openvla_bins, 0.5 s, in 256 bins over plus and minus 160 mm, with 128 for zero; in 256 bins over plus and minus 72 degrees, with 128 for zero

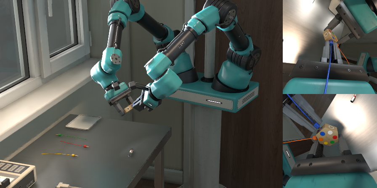R -57 63 1945, 55 83 -8, -80 50 -34, 45. L -13 47 1902, -62 48 63, 12 -73 67, 8. Camera 1611, -2 -94 -34

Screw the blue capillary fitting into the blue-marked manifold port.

128 128 128 128 128 128 94 122 132 120 64 177 192 0
